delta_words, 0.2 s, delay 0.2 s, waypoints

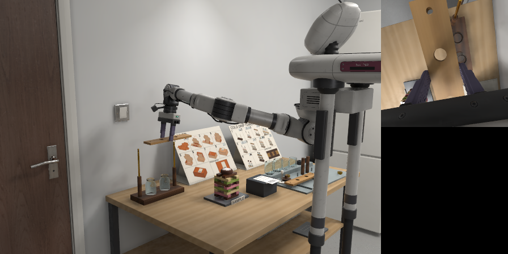R -117 333 1653, -13 99 -12, -70 0 72, 53. Base. Camera 1419, 0 17 99, 100 1 0

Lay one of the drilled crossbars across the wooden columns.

R left 22 down 3 away 9 close 10 B500500500
